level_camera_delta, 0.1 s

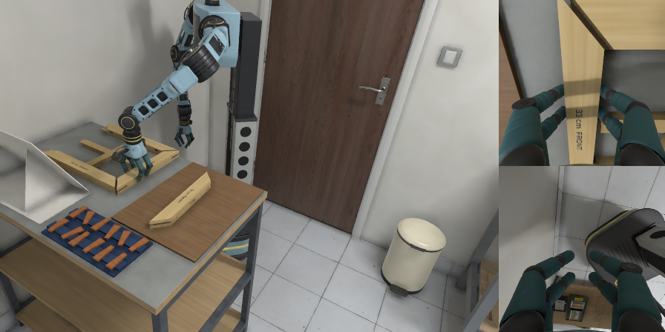R -304 1062 1887, 0 100 0, 94 0 -33, 20, tips 19 -18 131, 19 18 131, -19 18 131, -19 -18 131. L -357 760 1111, 1 100 1, -86 0 50, 39, tips 19 28 131, 19 -27 131, -19 -27 131, -19 28 131. Base. Camera 1634, 4 53 85, 100 -8 0

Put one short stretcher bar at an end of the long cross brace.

R500500500500500500501t500500500i500500500m500500500r500500500 L493499503500500500484t500482496i500529488m500530488r500471489 B500500500
